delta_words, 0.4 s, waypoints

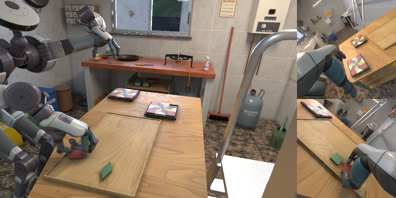R -228 430 520, 3 100 0, 100 -3 1, 20, tips 24 29 134, 26 85 136, 9 54 85. L -257 201 1145, 0 100 0, -97 0 22, 119, tips 22 14 152, 30 -130 154, 6 -130 154. Camera 445, 1 38 92, 100 -4 0

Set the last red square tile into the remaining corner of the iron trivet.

R right 2 up 17 away 2 close 15t501509498i501490496m500500495 L right 0
